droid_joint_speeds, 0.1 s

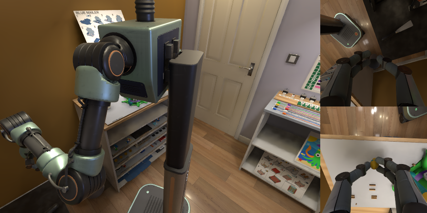R joints -9 57 53 68 -63 -106, 288 -684 931, 0 0 -100, 31 95 0, 10, tips 0 -15 145, 12 12 146, -12 12 146. L joints -6 29 116 33 -108 -124, 371 337 1044, -4 -3 -100, 74 67 -5, 13, tips 0 16 145, 12 -15 147, -12 -15 147. Torso joints 945. Base. Camera -217 570 1625, 30 -79 -54, -93 -36 1

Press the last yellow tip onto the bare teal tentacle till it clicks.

[-0.07, 0.03, 0.11, 0.01, 0.01, 0.09, 1.00, 0.000, 0.000, 0.000, 0.000, 0.000, 0.000, 0.000, 0.000, 0.000, 0.00, 0.05, -0.04, 0.05, 0.04, 0.00, 0.90, 0.000, 0.000, 0.000, 0.000, 0.000, 0.000, 0.000, 0.000, 0.000, 0.000, 0.000, -0.006, 0.00]
